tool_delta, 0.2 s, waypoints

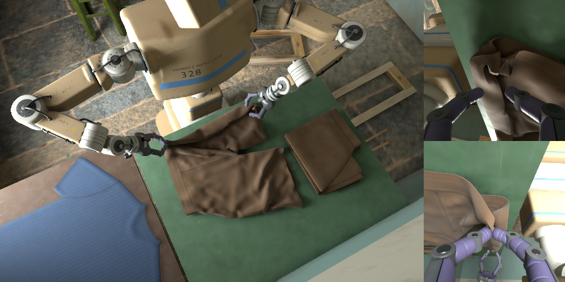R -176 1063 357, 58 77 28, -44 -1 90, 0, tips 0 -12 145, 0 4 146. L 173 1111 529, -46 89 0, 39 20 -90, 28, tips 0 22 146, 0 -22 147. Base. Camera 1159, 1 94 33, 100 -1 0

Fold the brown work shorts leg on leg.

R500500500t500524487i500467477 L502501517500500500501t500501500i500500500 B500500500
